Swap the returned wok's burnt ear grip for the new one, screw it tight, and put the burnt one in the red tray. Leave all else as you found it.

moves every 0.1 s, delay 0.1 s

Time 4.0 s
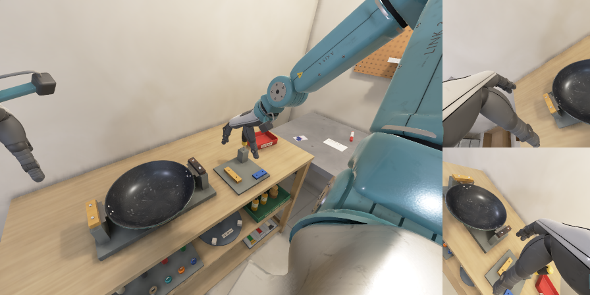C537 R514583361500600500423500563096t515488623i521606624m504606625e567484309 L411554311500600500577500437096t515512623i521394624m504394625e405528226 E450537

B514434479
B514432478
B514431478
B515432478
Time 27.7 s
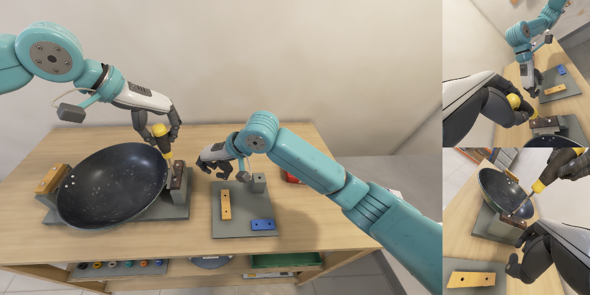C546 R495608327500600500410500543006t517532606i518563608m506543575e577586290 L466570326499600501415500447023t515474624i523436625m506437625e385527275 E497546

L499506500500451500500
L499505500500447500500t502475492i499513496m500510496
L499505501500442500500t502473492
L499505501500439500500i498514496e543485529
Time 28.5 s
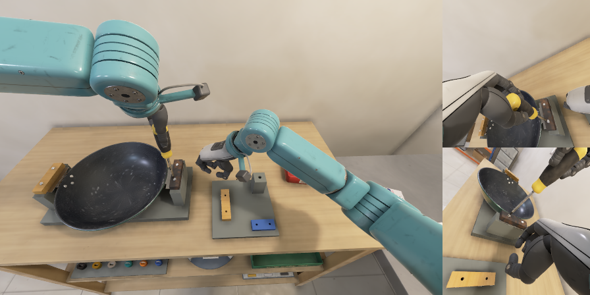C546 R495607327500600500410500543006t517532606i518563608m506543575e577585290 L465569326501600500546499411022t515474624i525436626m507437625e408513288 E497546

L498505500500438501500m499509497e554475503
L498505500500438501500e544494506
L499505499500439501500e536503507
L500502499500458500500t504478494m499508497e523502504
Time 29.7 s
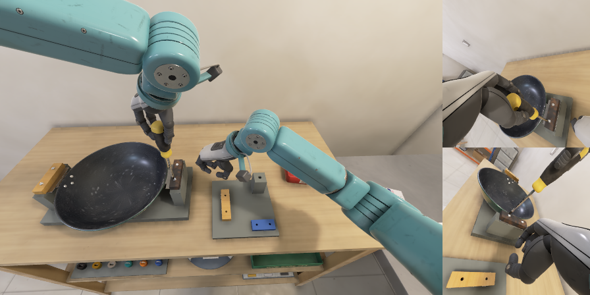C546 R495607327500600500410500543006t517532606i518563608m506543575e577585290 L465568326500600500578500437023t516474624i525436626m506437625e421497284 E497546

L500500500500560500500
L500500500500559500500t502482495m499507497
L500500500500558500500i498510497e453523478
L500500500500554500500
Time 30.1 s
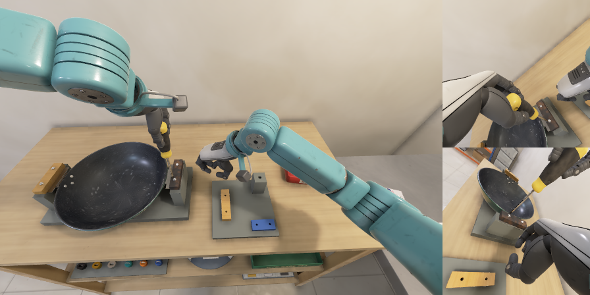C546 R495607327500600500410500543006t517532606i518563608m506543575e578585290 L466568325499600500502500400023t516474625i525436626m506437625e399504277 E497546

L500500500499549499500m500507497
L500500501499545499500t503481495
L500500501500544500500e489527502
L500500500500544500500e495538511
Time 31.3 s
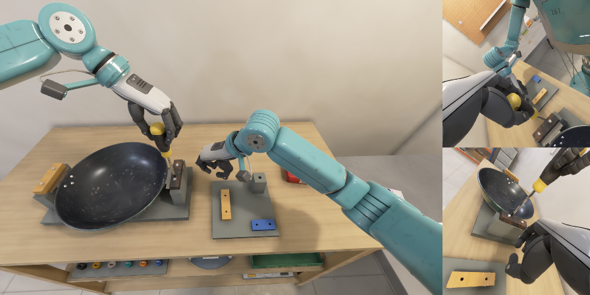C546 R495608327500600500410500543006t517532606i518563608m506543575e577585290 L466568325500600501401500510023t516474625i525436626m506437625e392531282 E497546

L500500498
L499500495
L499500495
hold
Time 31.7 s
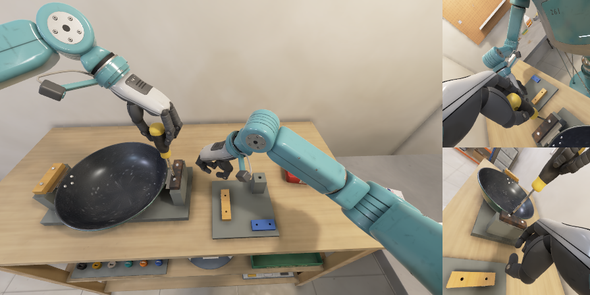C546 R495608327500600500410500543006t517532606i518563608m506543575e577585290 L465568324500600501401500510023t516474625i525436626m506437625e391531281 E497546

hold
L501504500
L501507500500495500500
L502506501500476500500
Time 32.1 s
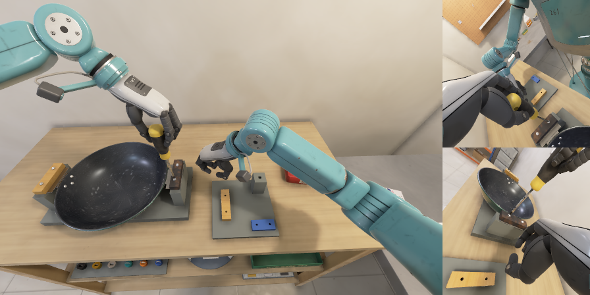C546 R495608327500600500410500543006t517532606i518563608m506543575e577585290 L465569323500600501400500510023t516474625i525436626m506437625e391532281 E497546

L502504502500456500500t502481495i498511497
L501504502499449500500e484483481
L501504502499451499500e491479486
L501503502500452500500t502480494i497512496
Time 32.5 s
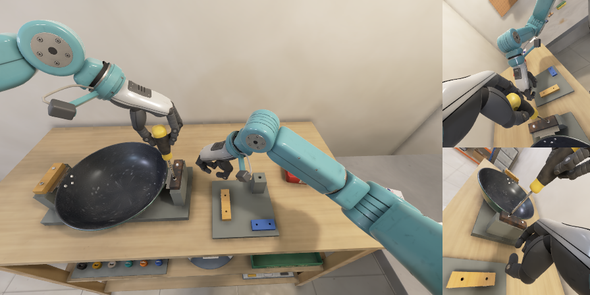C546 R495608327500600500410500543006t517532606i518563608m506543575e578585290 L466569324499600500408499460023t516474625i525436626m506437625e386528276 E497546

L500503502500452500500
L500503502500451500500i498512496e515479508
L500503502500446500500t503478493m500508497
L499503503500442500500t503476493i498513496m500509497
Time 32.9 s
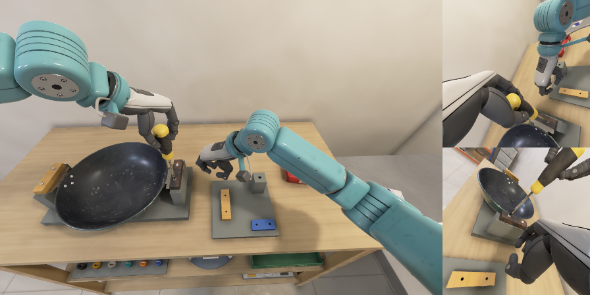C546 R495608327500600500410500543006t517532606i518563608m506543575e577585290 L467570325499600500447499415023t516474624i524436626m506437625e388520275 E497546

L498503503501439500500t503475492e546481527
L497503502500438501500t503476493
L498503500500438501500e554486524
L498503499500438501500t503477493e558475514
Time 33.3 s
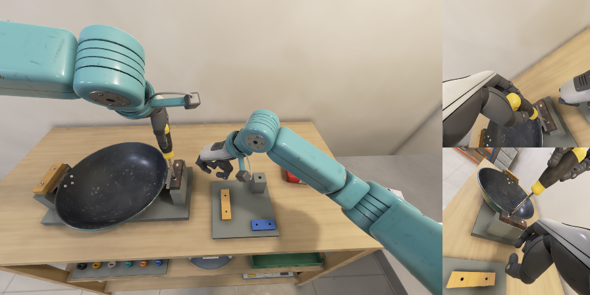C546 R495608327500600500410500543006t517532606i518563608m506543575e577585290 L466570326501600499537499407023t516474624i524436626m507437625e404512285 E497546

L498503499500438501500t503478493e559468505
L498502499500438501500e551484506
L498503499499438501500m499508497e543495506
L499503499499440500500t502478494i498512496e536500505
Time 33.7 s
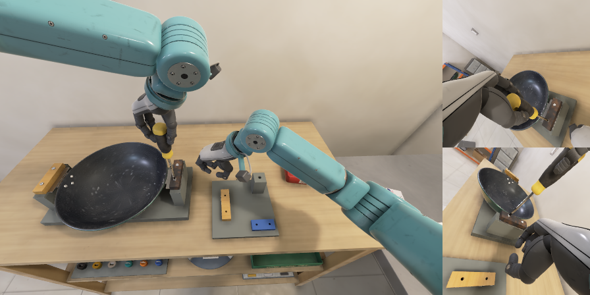C546 R495608327500600500410500543006t517532606i518563608m506543575e577585290 L465570326500600500596500470023t516474624i524436626m507437625e426502290 E497546

L500499499500461500500e523497501
L500495499500488500500e512492497
L500495500500519500500e498487492
L500497500500544500500
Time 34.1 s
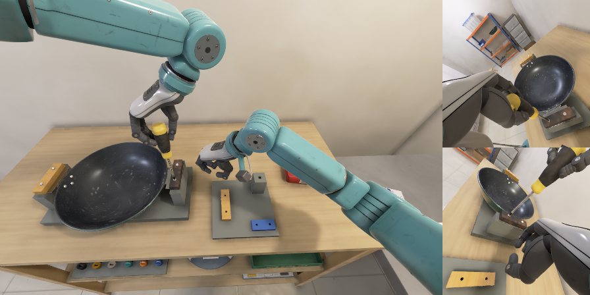C546 R495608327500600500410500543006t517532606i518563608m506543575e577585290 L465569325500600500597500525023t515474625i524436626m506437625e436500289 E497546

L501499501500557500500
L500499501500560500500t503479494
L501499500500560500500
L501499500500559500500
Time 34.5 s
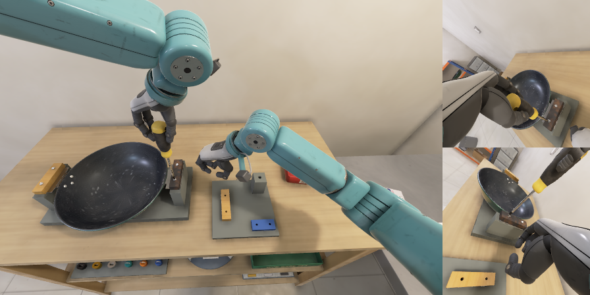C546 R495607327500600500410500543006t517532606i518563608m506543575e577585290 L465568326500600500593500463023t515474625i524436626m506437625e426496285 E497546

L501500500500559500500
L501500499500560500500e445515480
L500500499500559500500
L500499499500558500500e453523479
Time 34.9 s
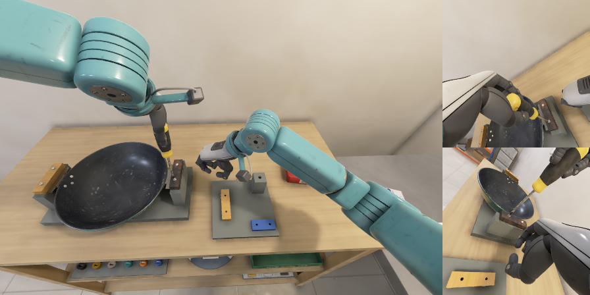C546 R495607327500600500410500543006t517532606i518563608m506543575e577585290 L466568325499600500521500402023t516474625i523436626m506437625e405499278 E497546

L500500499499553499500
L500500500499547499500
L500500501500543499500
L499500501500543500500
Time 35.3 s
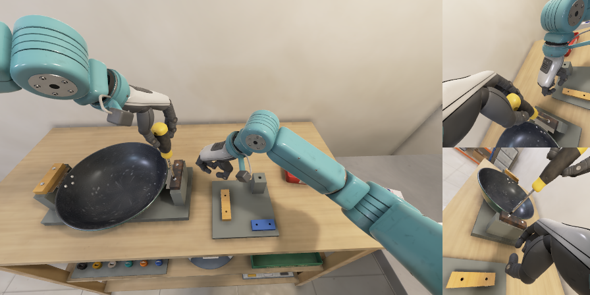C546 R495608327500600500410500543006t517532606i518563608m506543575e578585290 L466568325499600500454499411023t516474625i523436626m506437625e389509271 E497546

L499500500500543500500e493538510
Re500500501 L499500499500545500500t502480494e500548518
L498501499500551500500e511544524
R500500500 L499500499501552500500
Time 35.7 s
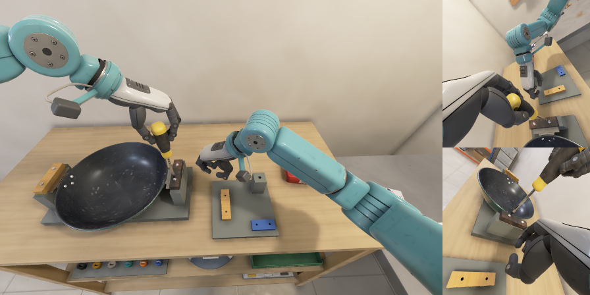C546 R495608327500600500410500543006t517532606i518563608m506543575e577585290 L466568325500600500411500455023t516474625i523436626m506437625e386524275 E497546

L501500499501534499500
hold
hold
hold
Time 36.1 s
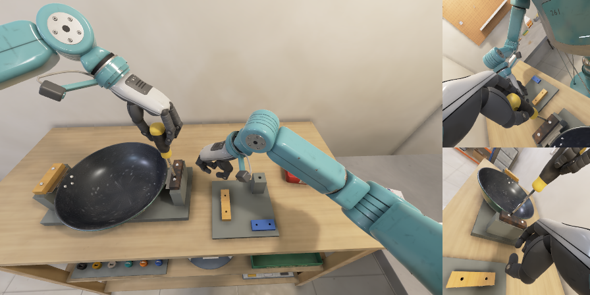C546 R495608327500600500410500543006t517532606i518563608m506543575e577585290 L466568324501600500401501510023t516474625i523436626m506437625e391531281 E497546

hold
L499500499
L498500498
L498504498500499501500
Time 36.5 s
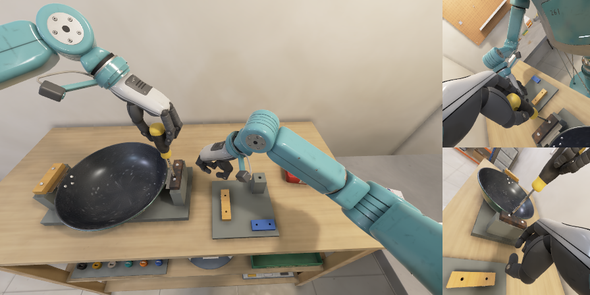C546 R495608327500600500410500543006t517532606i518563608m506543575e577585290 L465568324500600501401500510023t516474625i523436626m506437625e391531281 E497546

L499507499500495501500
L501506501500476500500t501479494i499512496
L502504501500457500500e482485480
L501503501500449500500t502477493i498513496e483478479
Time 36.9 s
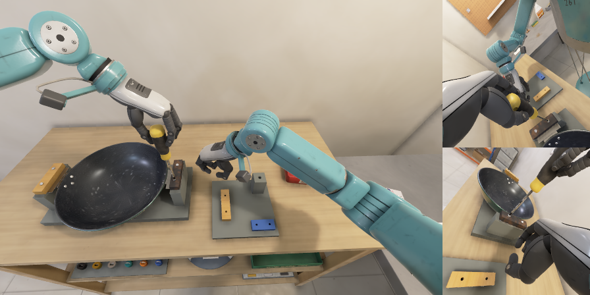C546 R495608327500600500410500543006t517532606i518563608m506543575e577585290 L465569324500600501400500496023t515474624i524436626m506437625e389531279 E497546

L501502501500451500500
L502503502500452499500
L501503502500453499500
L500503501500452500500e514478507
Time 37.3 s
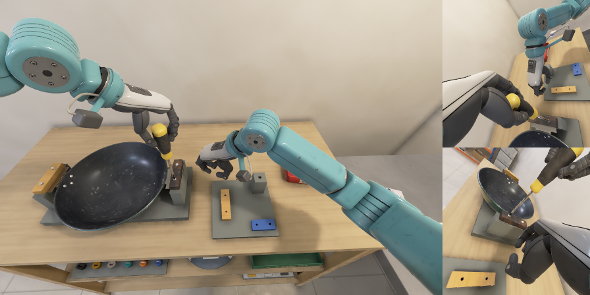C546 R495607327500600500410500543006t517532606i518563608m506543575e577585290 L466569324500600500433500426023t515474624i524436626m506437625e385522273 E497546

L500503502500449500500
L500503502500445500500e535476521
L499503502500441500500
L498502502500439501500
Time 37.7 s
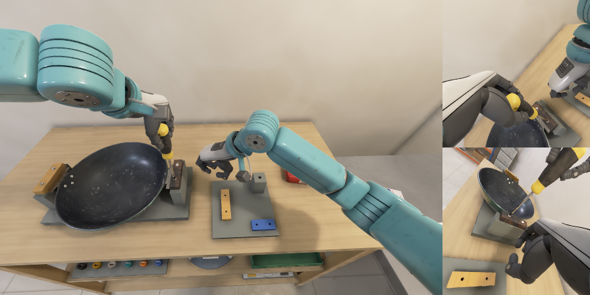C546 R495608327500600500410500543006t517532606i518563608m506543575e577585290 L466569325500600499491499400023t515474624i524436626m506437625e394514279 E497546

L499503501500439501500e554486525
L499503500500439501500e556482518
L498503499500438501500e558473508
L498503499500438501500e555478504
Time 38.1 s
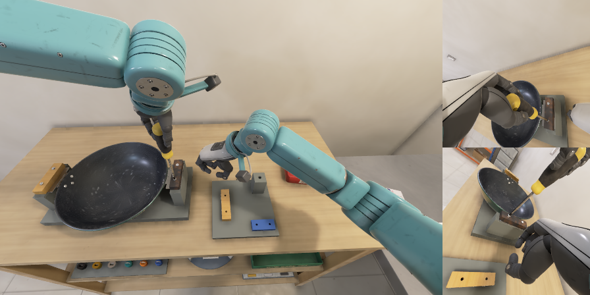C546 R495608327500600500410500543006t517532606i518563608m506543575e577585290 L466570326501600500578499437023t515474624i524436626m506437625e414506288 E497546

L499502499500438501500
L499503499499439501500e537503507
L499500500499455500500
L501496500500482500500e512496499
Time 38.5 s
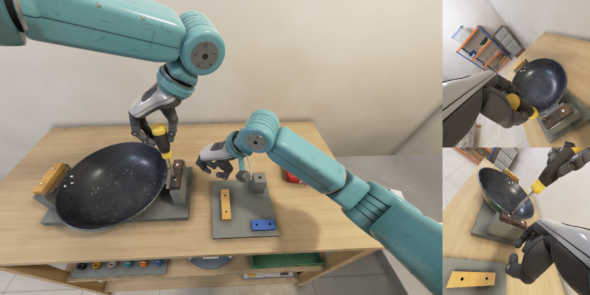C546 R495608327500600500410500543006t517532606i518563608m506543575e577585290 L465569325500600499598500518023t515474624i524436626m506437625e433502290 E497546

L500495500500513500500
L500496500500540500500
L500498500500555500500
L501499501501560500500t504478493e467488486
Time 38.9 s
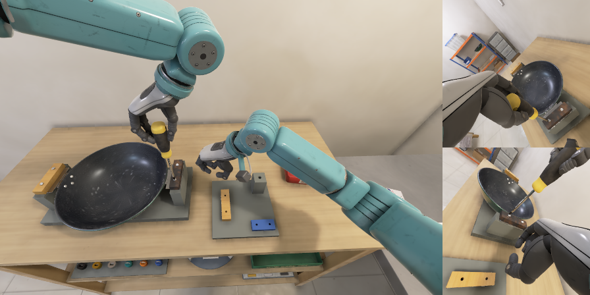C546 R495608327500600500410500543006t517532606i518563608m506543575e577585290 L465568325500600499600500500023t515474624i524436626m506437626e433499289 E497546

L501500500500560500500
L501499500500560500500
L501499500500560500500
L501500499500560500500
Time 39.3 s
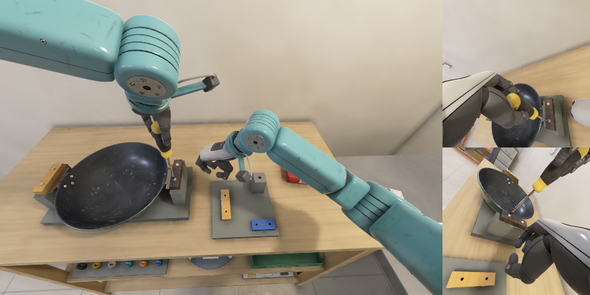C546 R495608327500600500410500543006t517532606i518563608m506543575e577585290 L466568326500600500555500417023t516474624i524436626m506437626e417496283 E497546

L501500499500559500500
L500500499500558499500e452524478
L499500499499554500500
L499500500500549500500
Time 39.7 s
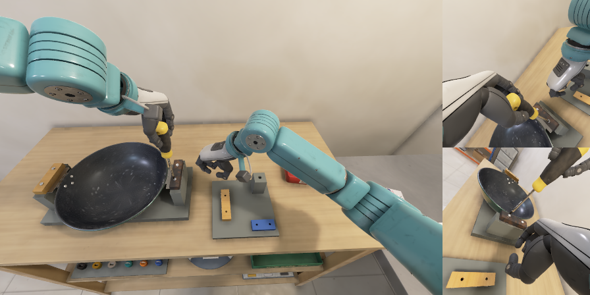C546 R495608327500600500410500543006t517532606i518563608m506543575e578585290 L466568325499600500483500401023t516474624i524435626m506437626e395505274 E497546

L500500500500545499500
L499500500500544499500
L499500500500543500500e493536509
Re500501500 L499500500500544500500e500546517
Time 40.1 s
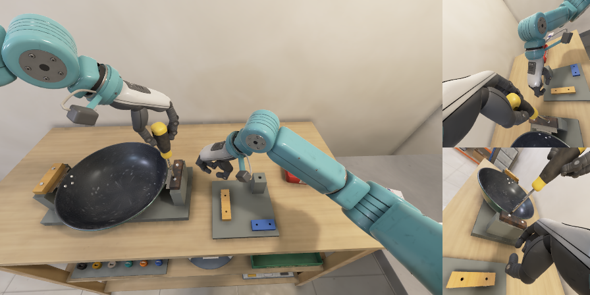C546 R495608327500600500410500543006t517532606i518563608m506543575e578585290 L466568325500600500420500440023t516474624i524435626m506437626e386514271 E497546

L498501500500550501500e511544524
L498500499500553500500
L500500499500536499500
L501500499501515500500
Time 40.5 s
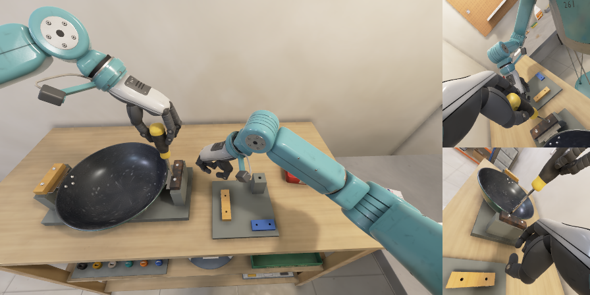C546 R495608327500600500410500543006t517532606i518563608m506543575e577585290 L465568324500600500400500504023t516474624i524435626m506437626e389531280 E497546

hold
hold
hold
Lt502479494
L501500500
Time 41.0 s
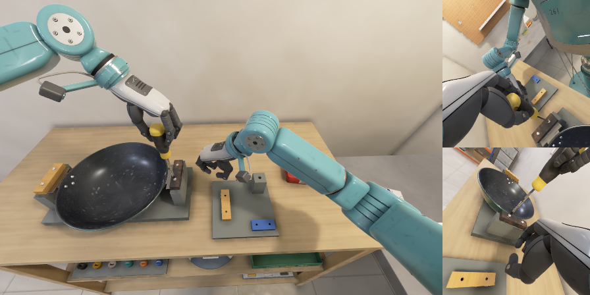C546 R495608327500600500410500543006t517532606i518563608m506543575e577585290 L465568324500600501401500510023t516474624i524435626m506437626e391532281 E497546

L501504500500499500500
L501507500500495500500
L500506501500477500500
L500504501500458500500
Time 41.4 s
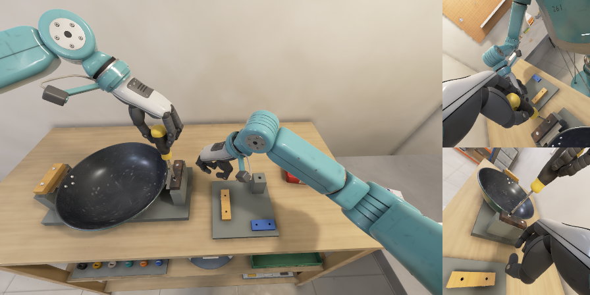C546 R495608327500600500410500543006t517532606i518563608m506543575e577585290 L466570324500600501400500504023t516474624i524436626m506437625e391533281 E497546

L500504501499450500500e483485481
L501503501500450500500e489481485
L501503502500451500500
L500503501500451499500
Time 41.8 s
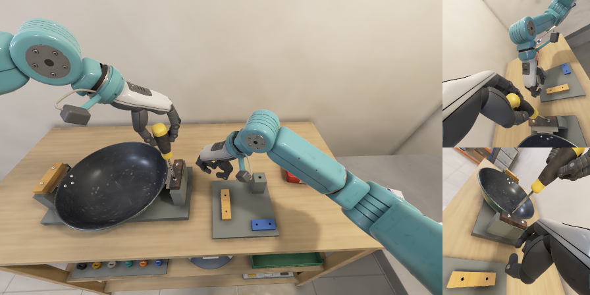C546 R495608327500600500410500543006t517532606i518563608m506543575e578585290 L466569325499600500416499446023t516474624i524436626m506437625e385526275 E497546

L499503501500450499500
L499503502500446500500
L499503502500442500500
L499503501500439500500
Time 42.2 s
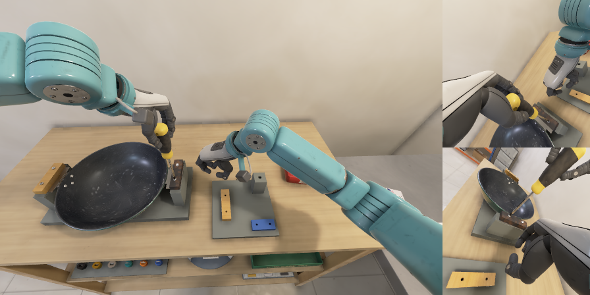C546 R495608327500600500410500543006t517532606i518563608m506543575e578585290 L466569325500600499473499404023t516474624i524436626m506437625e390520278 E497546

L499503501500438501500
L499503500500438501500e557477523
L499503499499439501500e559460510
L498503499499438501500e561456501
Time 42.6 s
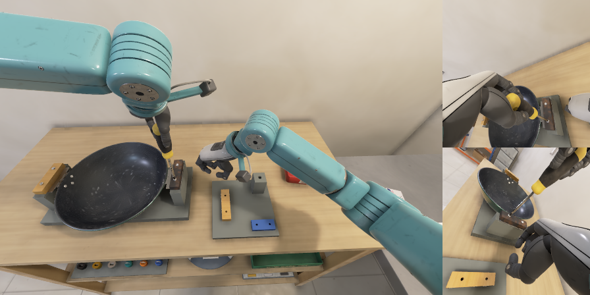C546 R495608327500600500410500543006t517532606i518563608m506543575e577585290 L466569326501600499565499424023t516474624i524436626m506437625e409513288 E497546

L498502499500437501500e554476503
L499503499500438501500e544494506
L499502499500440501500e535502506
L500499499500461501500
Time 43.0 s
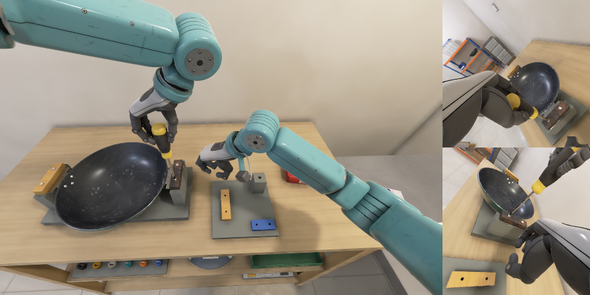C546 R495608327500600500410500543006t517532606i518563608m506543575e577585290 L465569325501600500600499503023t515474624i524436626m506437625e430502290 E497546

L501495500500488500500
L500495500500519500500
L499497500500544500500
L500499500500557500500e472487488
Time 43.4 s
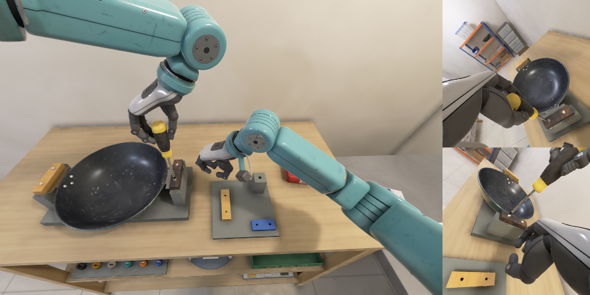C546 R495607327500600500410500543006t517532606i518563608m506543575e577585290 L465568325500600500599500515023t516474624i524436626m506437625e434501290 E497546

L500499501500560500500
L501499500500560500500
L501500500500560500500
L501500500500560500500
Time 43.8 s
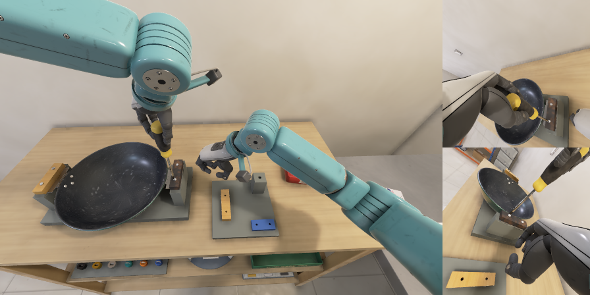C546 R495608327500600500410500543006t517532606i518563608m506543575e577585290 L465568325500600500569500427023t516474624i524436626m506437625e420498285 E497546

L501500500500559500500
L501500499500558500500e449520478
L500500499500558500500
L500500499500554500500
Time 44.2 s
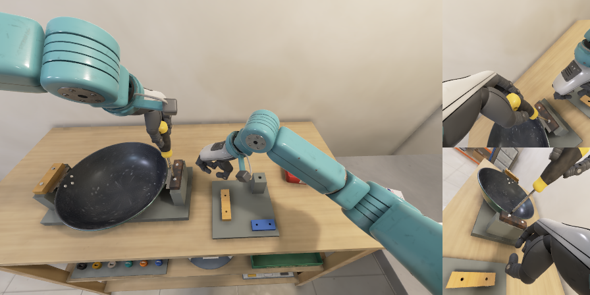C546 R495608327500600500410500543006t517532606i518563608m506543575e578585290 L466568325499600500490500401023t516474624i524436626m506437625e398504277 E497546

L499500500499548499500
L499500500499545499500
L500500500500544500500
L500500500500544500500e495538511
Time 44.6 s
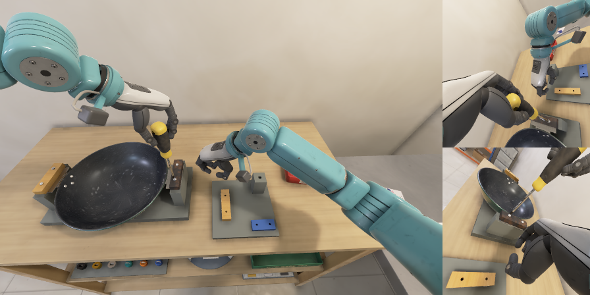C546 R495608327500600500410500543006t517532606i518563608m506543575e578585290 L466568325500600500434500425023t516474624i524436626m506437625e387514271 E497546

L499500499500547500500e503548519
L497501499500553500500
L499500499501550500500
L501499499501530500500
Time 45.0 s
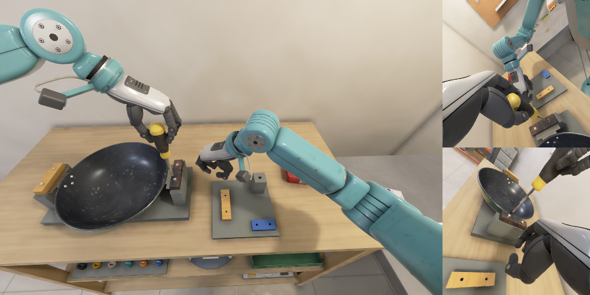C546 R495608327500600500410500543006t517532606i518563608m506543575e578585290 L465568324500600500401500484023t516474624i524436626m506437625e388530278 E497546

L501500500500510500500
L499500500
hold
hold
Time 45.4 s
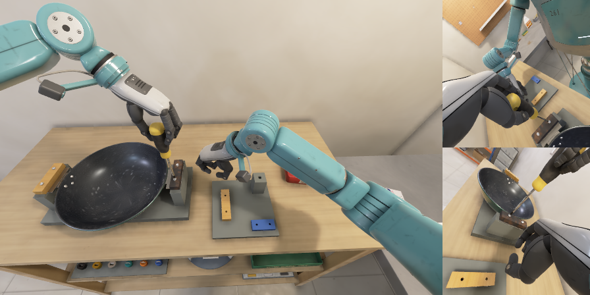C546 R495608327500600500410500543006t517532606i518563608m506543575e578585290 L465568324500600500401500511023t516474624i524436626m506437625e391532282 E497546

L500503500
L500507500500497500500
L500507500500481501500
L501504501500461501500
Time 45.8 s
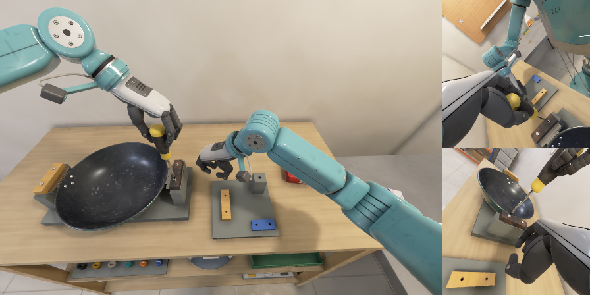C546 R495608327500600500410500543006t517532606i518563608m506543575e577585290 L465569324500600500400500506023t515474624i524436626m506437625e391532281 E497546

L501504501500450500500
L501503501500449500500
L500502501500451500500
L500503501500451500500
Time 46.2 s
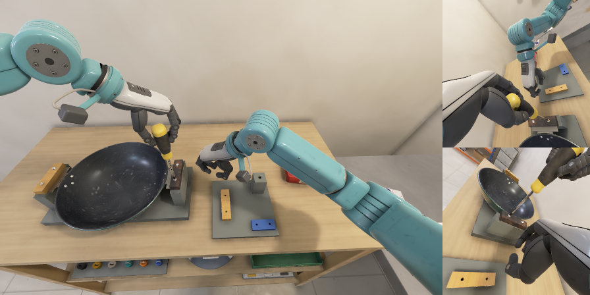C546 R495608327500600500410500543006t517532606i518563608m506543575e578585290 L466569325499600500414499449023t515474624i524436626m506437625e385528275 E497546

L500503501500450500500
L500503501500447500500
L500503502500443500500
L499503502501440500500
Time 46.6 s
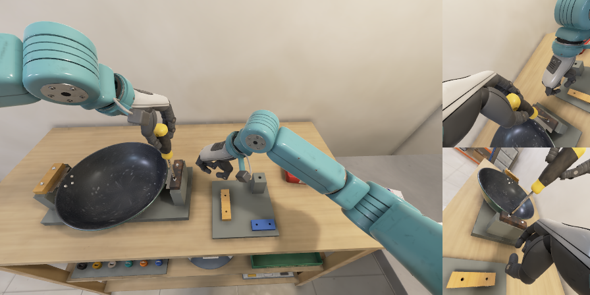C546 R495608327500600500410500543006t517532606i518563608m506543575e577585290 L466569325500600499479499402023t515474624i524436626m506437625e389522277 E497546

L499503501500438501500e549484529
L499503500500438501500e555475523
L499503500500438501500t501479494e558461512
L498503499500438502500e563452501
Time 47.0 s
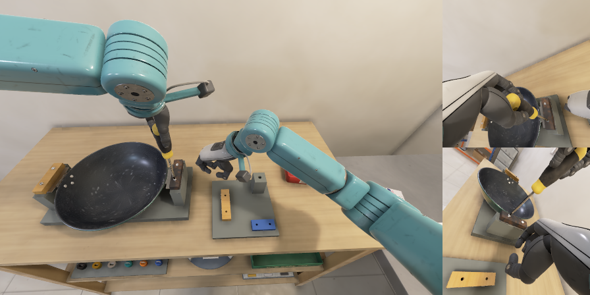C546 R495608327500600500410500543006t517532606i518563608m506543575e577585290 L466569326501600499562499421023t515474624i524436626m506437625e408514288 E497546

L498503499500438501500e559465499
L499502500500438501500
L499502500499438500500e536504508
L499500499499455500500e527499503
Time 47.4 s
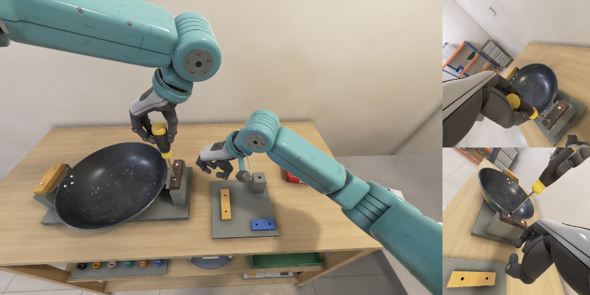C546 R495608327500600500410500543006t517532606i518563608m506543575e577585290 L465569325500600500600500499023t514474624i524436626m506437625e430501289 E497546

L500496499500482501500
L500495500501514500500
L500496501500540500500
L500498501500555500500
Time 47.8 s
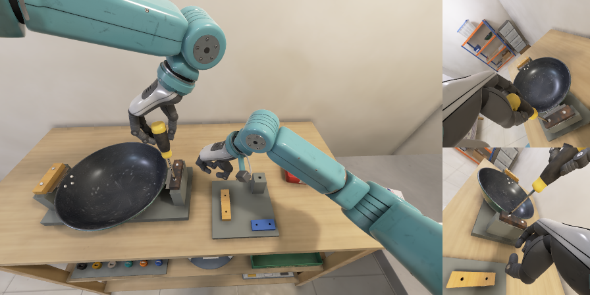C546 R495608327500600500410500543006t517532606i518563608m506543575e577585290 L465568325500600500600500509023t514474624i524436626m506437626e435500289 E497546

L501499500500560500500e467488486
L501500500500560500500
L501500500500560500500
L501500500500560500500t504479494i499512496
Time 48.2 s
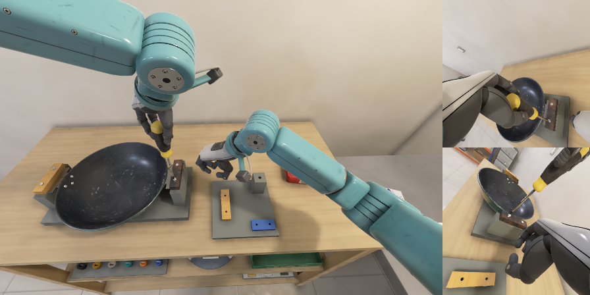C546 R495608327500600500410500543006t517532606i518563608m506543575e577585290 L465568326500600499579500439023t514474624i524436626m506437626e422495284 E497546

L501499500500559500500
L500500499500558500500
L500500499500558499500e450525478
L500500499499555499500
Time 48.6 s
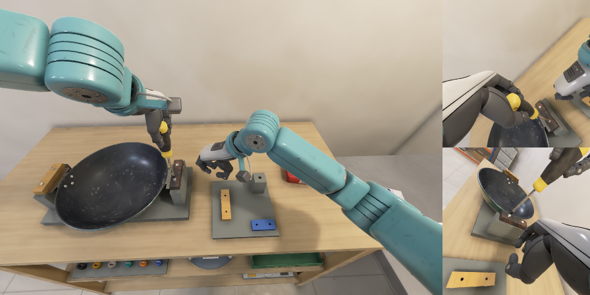C546 R495608327500600500410500543006t517532606i518563608m506543575e577585290 L466568325499600500494500400023t515474624i525436626m506437626e400502277 E497546

L500500499500549500500
L500500500500545500500
L499500500500544500500
L499500500500544500500e492535508
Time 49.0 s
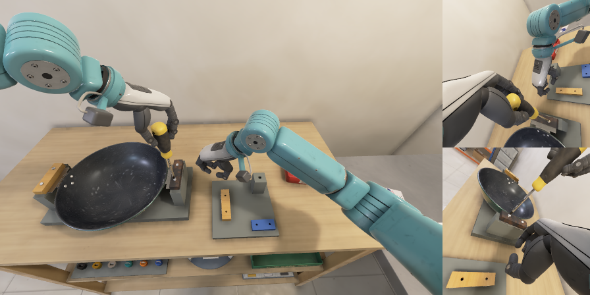C546 R495608327500600500410500543006t517532606i518563608m506543575e577585290 L466568325499600500436500423023t515474624i525436626m506437626e387512271 E497546

Re501500500 L499500500500544500500e499547517
L498501499499550500500e509546523
L498500499500553500500
L500499499500536499500
